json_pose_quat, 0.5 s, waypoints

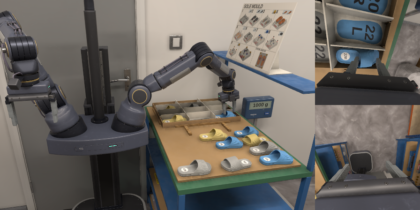R 411 -169 306, 0 0 -100, 0 -100 0, 110. L -80 745 65, 0 15 -99, -6 99 14, 51. Base. Camera 1205 80 642, -92 17 -36, 18 98 0
{"right": {"position": [0.411, -0.169, 0.306], "rotation": [0.001, 1.000, 0.000, -0.001], "gripper": 0.110}, "left": {"position": [-0.080, 0.745, 0.065], "rotation": [0.003, -0.030, 0.997, 0.073], "gripper": 0.051}, "base": [0.000, 0.000, 0.000]}

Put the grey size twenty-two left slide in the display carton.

{"right": {"position": [0.411, -0.170, 0.307], "rotation": [0.000, 1.000, 0.000, 0.000]}, "left": {"position": [-0.017, 0.746, 0.111], "rotation": [0.003, -0.029, 0.986, 0.165], "gripper": 0.054}}
